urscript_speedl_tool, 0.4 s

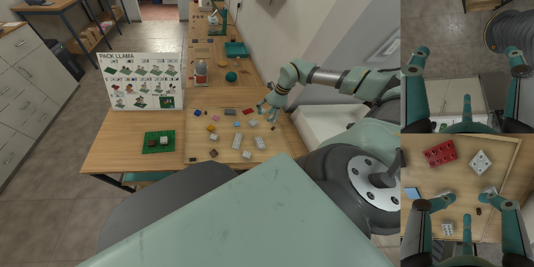R 350 527 475, -1 100 1, 92 1 -39, 49, tips 0 -33 146, 28 16 147, -28 16 147. L -521 272 -35, 0 100 0, 89 0 45, 142, tips 0 82 147, 71 -41 147, -71 -41 147. Base. Head -27 56. Camera 1439, 0 83 56, 100 0 0

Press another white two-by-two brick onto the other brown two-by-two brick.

speedl(in_tool([0.063, 0.079, 0.034, -0.01, -0.01, 0.00]), a=5) # right
rq_move(167) # right
set_thumb([0.000, 0.000, 0.000]) # right
set_index([0.000, 0.000, 0.000]) # right
set_middle([0.000, 0.000, 0.000]) # right
speedl(in_tool([0.000, 0.001, 0.000, 0.00, 0.00, 0.00]), a=5) # left
rq_move(0) # left
set_thumb([0.000, 0.000, 0.000]) # left
set_index([0.000, 0.000, 0.000]) # left
set_middle([0.000, 0.000, 0.000]) # left
set_base([0.000, 0.000, 0.000])
set_head([0.00, 0.00])
